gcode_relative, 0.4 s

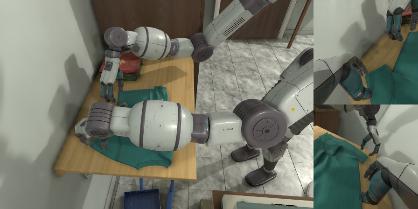R 825 -234 845, 0 0 -100, 69 73 0, 52, tips 21 22 153, 30 94 155, 6 95 155. L 950 -14 823, 1 0 -100, -68 73 0, 54, tips 21 -21 153, 30 -95 154, 6 -95 154. Base. Camera 827 501 1491, -17 -67 -72, -94 32 -7

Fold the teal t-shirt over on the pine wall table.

T1 G91 G1 X-7.6 Y-19.5 Z-6.3 A0.2 B-0.1 C9.4 S52.6
T2 G91 G1 X0.0 Y0.0 Z0.0 A0.0 B0.0 C0.0 S53.7
